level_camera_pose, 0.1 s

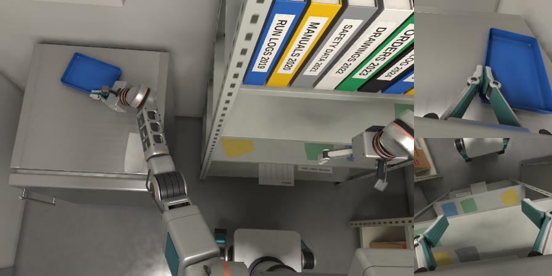R 438 869 185, 0 100 0, -100 0 4, 144. L -351 1231 512, -77 57 27, 33 0 94, 2. Camera 1258, 6 96 27, 100 -6 0
R610717296500600500400500504144 L412808378423557527533500594002

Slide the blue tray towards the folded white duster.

L412807378423557527533500594000
